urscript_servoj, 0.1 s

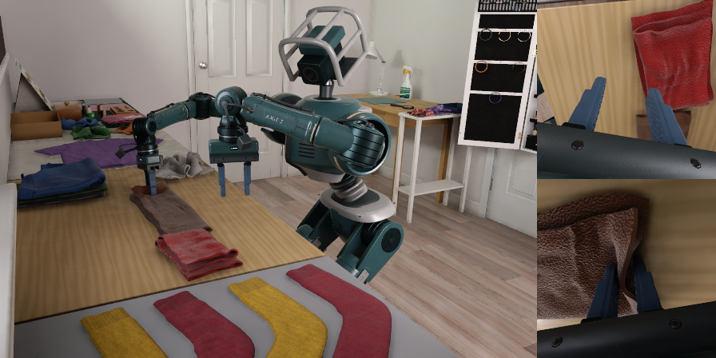R joints 98 44 -101 82 104 -80 33, 533 -230 816, -1 16 -99, 6 -99 -16, 17. L joints 110 52 -89 94 103 -107 -66, 463 279 964, -2 2 -100, 94 -33 -2, 45. Torso joints 244. Base. Camera 904 1275 1337, -45 -84 -30, -88 47 1
servoj([1.7043, 0.7630, -1.7701, 1.4294, 1.8179, -1.3918, 0.5768]) # right
rq_move(215) # right
servoj([1.9114, 0.9004, -1.5543, 1.6322, 1.8016, -1.8668, -1.1482]) # left
rq_move(151) # left
set_torso([0.244])
set_base([0.000, 0.000, 0.0000])

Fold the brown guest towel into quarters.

servoj([1.6911, 0.7627, -1.7651, 1.4213, 1.8287, -1.3833, 0.5716]) # right
rq_move(227) # right
servoj([1.9112, 0.8983, -1.5546, 1.6294, 1.8015, -1.8673, -1.1489]) # left
rq_move(149) # left
